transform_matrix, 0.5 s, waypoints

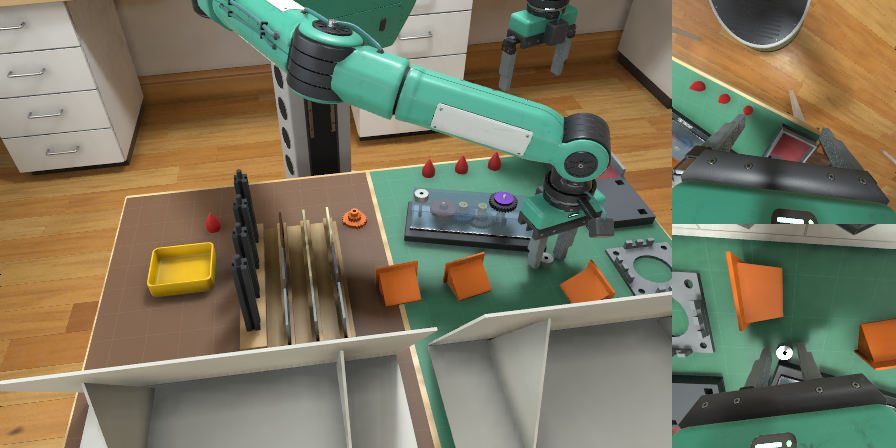R 736 46 18, 0 0 -100, -10 -100 0, 38. L 451 218 153, 0 0 -100, 0 100 0, 110. Camera 1158 -494 673, -67 29 -68, 43 90 -5
right matrix: 0.995 -0.100 -0.002 0.736 -0.100 -0.995 -0.002 0.046 -0.002 0.002 -1.000 0.018; gripper: 0.038
left matrix: -1.000 -0.001 -0.003 0.451 -0.001 1.000 -0.001 0.218 0.003 -0.001 -1.000 0.153; gripper: 0.110

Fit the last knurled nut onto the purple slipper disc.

right matrix: 0.995 -0.100 0.005 0.736 -0.100 -0.995 -0.007 0.045 0.006 0.006 -1.000 0.014; gripper: 0.000
left matrix: -1.000 -0.001 -0.002 0.451 -0.001 1.000 0.000 0.218 0.002 0.000 -1.000 0.153
